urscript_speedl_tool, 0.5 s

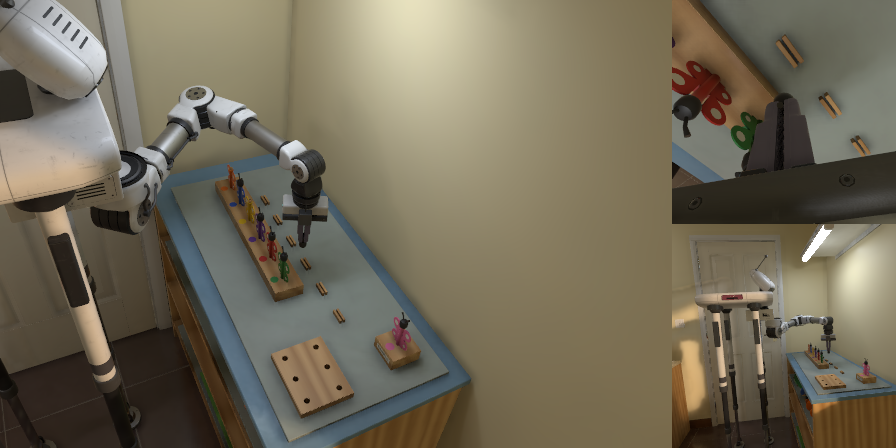R 7 979 1065, 1 100 0, 100 -1 4, 3. Base. Camera 1117, 6 66 75, 100 -9 0

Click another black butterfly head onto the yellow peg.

speedl(in_tool([0.177, -0.152, -0.078, 0.00, 0.01, -0.45]), a=5)
rq_move(255)
set_base([0.000, 0.000, 0.000])
